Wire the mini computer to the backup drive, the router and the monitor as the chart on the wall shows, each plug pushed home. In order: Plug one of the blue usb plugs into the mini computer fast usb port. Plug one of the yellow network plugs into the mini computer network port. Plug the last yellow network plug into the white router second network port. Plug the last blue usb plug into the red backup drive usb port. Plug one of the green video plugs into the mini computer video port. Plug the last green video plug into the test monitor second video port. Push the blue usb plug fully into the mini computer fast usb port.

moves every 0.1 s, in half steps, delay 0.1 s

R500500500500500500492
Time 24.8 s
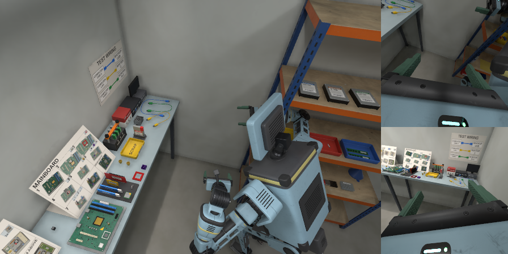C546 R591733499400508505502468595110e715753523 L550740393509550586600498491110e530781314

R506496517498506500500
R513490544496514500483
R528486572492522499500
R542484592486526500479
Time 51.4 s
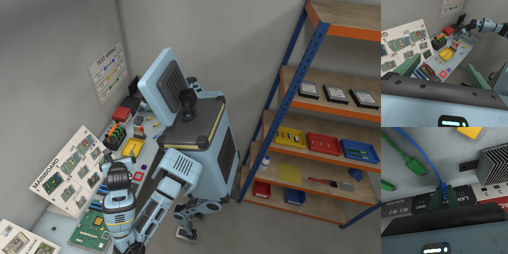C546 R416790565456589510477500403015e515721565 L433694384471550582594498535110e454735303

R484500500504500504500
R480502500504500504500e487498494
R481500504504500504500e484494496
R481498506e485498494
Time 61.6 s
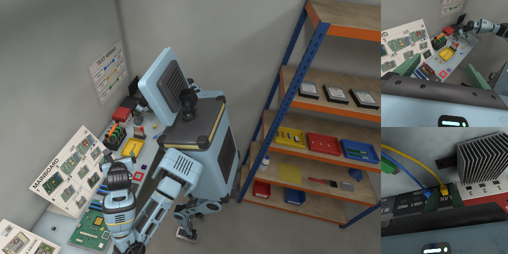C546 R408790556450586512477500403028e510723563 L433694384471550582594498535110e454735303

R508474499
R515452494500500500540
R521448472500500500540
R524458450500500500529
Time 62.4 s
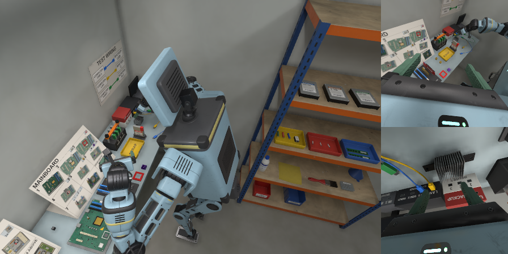C546 R414779541449585512477500403077e513720565 L433695384471550582594498535110e454735303

R505534474
R501538492
R500538500
R500534502
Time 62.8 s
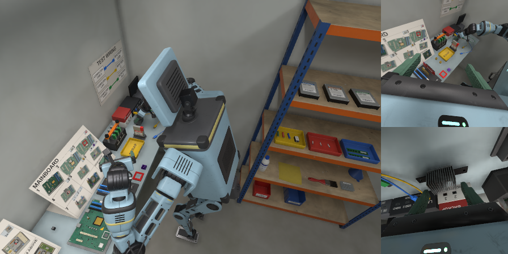C546 R415786537449585512477500403077e512723564 L433694384471550582594498535110e454735303

R500522500
R500508500
hold
R500500500500500500497
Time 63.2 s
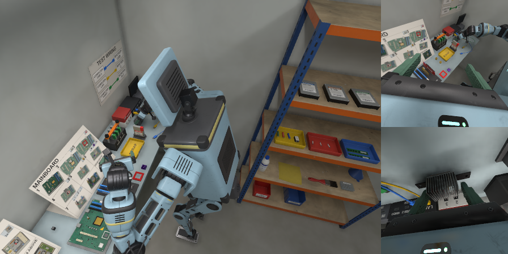C546 R415790537449585512477500403077e511725563 L433694384471550582594498535110e454735303

R500500500500500500497
R500500500500500500497
hold
R500500500500500500497
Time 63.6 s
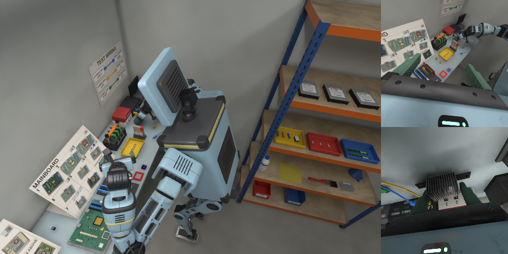C546 R415790537449585512477500403071e511725563 L433694384471550582594498535110e454735303

hold
R500500500500500500497
hold
R500500500500500500497
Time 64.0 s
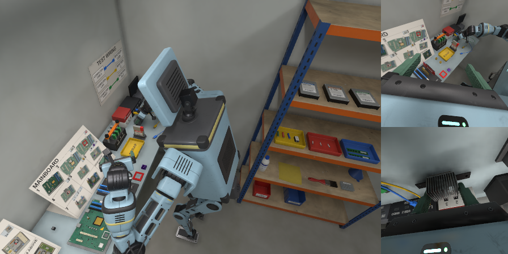C546 R415790537449585512477500403065e511725563 L433694384471550582594498535110e454735303

hold
R500500500500500500497
hold
R500500500500500500497
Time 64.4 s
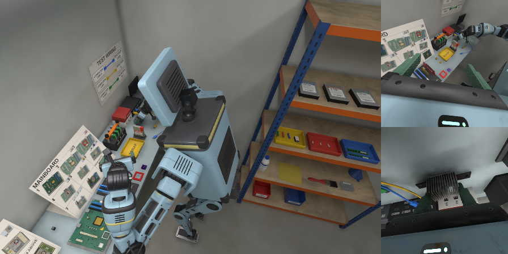C546 R415790537449585512477500403060e511725563 L433694384471550582594498535110e454735303

hold
R500500500500500500497
R500500500500500500497
R500500500500500500497
R500500500500500500497
R500500500500500500497
R504498500500500500497
R522494505500500500497
R539490511500500500497
R543496511500500500497
R535504508500500500497
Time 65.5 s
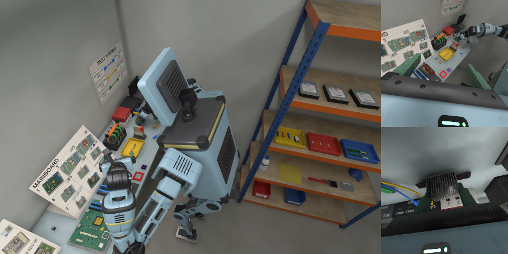C546 R420789538449585512477500403060e516724565 L432695384471550582594498535110e454735303

R520506504500500500497
R506502501500500500497
hold
hold
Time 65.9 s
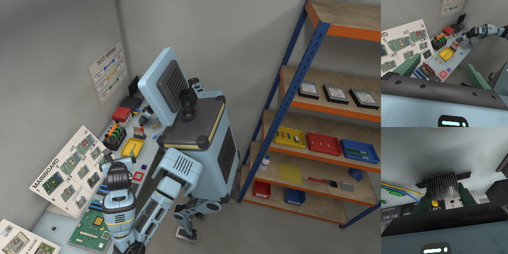C546 R424790539449585512477500403060e520724566 L433694384471550582594498535110e454735303

R500500500500500500517
hold
hold
hold
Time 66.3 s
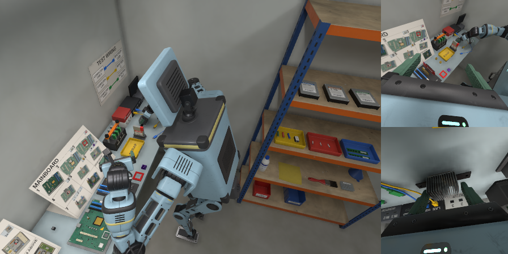C546 R424790539449585512477500403077e520724566 L433694384471550582594498535110e454735303

R500496500
R500476500
R502454500500496502496e507474507
R509450495500484502500
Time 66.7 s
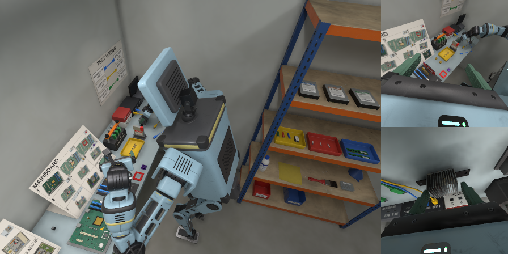C546 R424786539449585512477500403074e520723566 L433695384471550582594498535110e454735303

R517458490500470500494
R524478487500458500500
R528498483500452500494
R530508483500448500500
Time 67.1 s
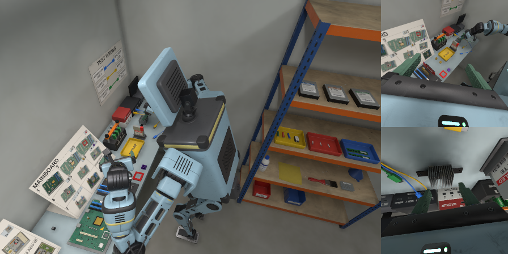C546 R428779537447585499502500400061e526717568 L433694384471550582594498535110e454735303

R530506483500448502494
R530506483500448502500
R532506484500448500494
R532506484500448500500
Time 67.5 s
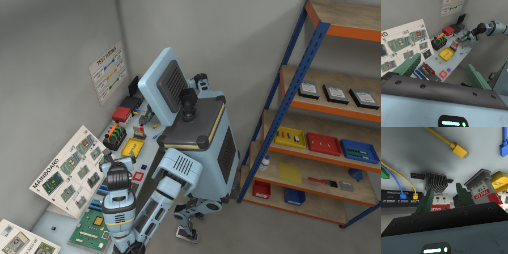C546 R434781534450585481535500406055e533716570 L433694384471550582594498535110e454735303

R534506486502446502495
R534508484502446502500
R534508486502448500494e500498500
R534508486500448500500e496494502
